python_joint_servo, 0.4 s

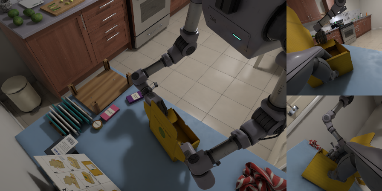R joints -5 7 75 86 -95 -111, 262 -82 78, -8 69 -72, -9 72 69, 29, tips 15 24 125, 23 70 125, 5 66 124, -13 70 122, -33 71 109. L joints -10 5 86 60 -90 -87, 231 139 33, -28 -30 -91, -13 95 -27, 4, tips 15 -38 123, 21 -58 125, 5 -57 124, -12 -56 122, -31 -61 109. Torso joints 736. Base. Camera 545 431 963, -21 -60 -78, -92 40 -6
right.servo_j([-0.085, 0.119, 1.314, 1.493, -1.658, -1.932])
right.gripper.move(0.029)
right.move_thumb(0.015, 0.024, 0.125)
right.move_index(0.023, 0.070, 0.125)
right.move_middle(0.005, 0.066, 0.124)
right.move_ring(-0.013, 0.070, 0.122)
right.move_little(-0.033, 0.071, 0.109)
left.servo_j([-0.182, 0.095, 1.494, 1.040, -1.571, -1.510])
left.gripper.move(0.004)
left.move_thumb(0.015, -0.038, 0.123)
left.move_index(0.021, -0.058, 0.125)
left.move_middle(0.005, -0.057, 0.124)
left.move_ring(-0.012, -0.056, 0.122)
left.move_little(-0.031, -0.061, 0.109)
torso.move(0.736)
base.move(0.000, 0.000, 0.000)

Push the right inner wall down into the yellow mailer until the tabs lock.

right.gripper.move(0.024)
right.move_thumb(0.015, 0.029, 0.124)
right.move_index(0.022, 0.070, 0.125)
right.move_middle(0.005, 0.068, 0.125)
right.move_little(-0.033, 0.070, 0.109)
left.servo_j([-0.181, 0.097, 1.480, 1.049, -1.563, -1.507])
left.gripper.move(0.000)
left.move_thumb(0.019, -0.067, 0.109)
left.move_index(0.021, -0.042, 0.118)
left.move_middle(0.005, -0.050, 0.121)
left.move_ring(-0.012, -0.051, 0.120)
left.move_little(-0.030, -0.060, 0.109)
